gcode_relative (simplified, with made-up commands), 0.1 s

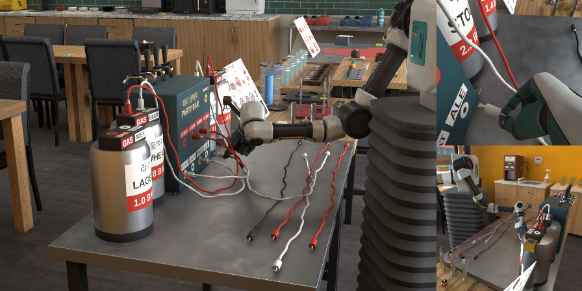R 534 -356 49, 54 -18 -82, -52 -84 -16, 0, tips 15 37 125, 16 55 126, 6 45 63, -10 43 56, -22 42 51. Base. Camera 726 1391 630, -9 -95 -30, -100 9 0

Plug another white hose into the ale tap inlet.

G91 G1 X1.5 Y-0.7 Z0.2 A0.4 B-0.2 C3.0 S0.0
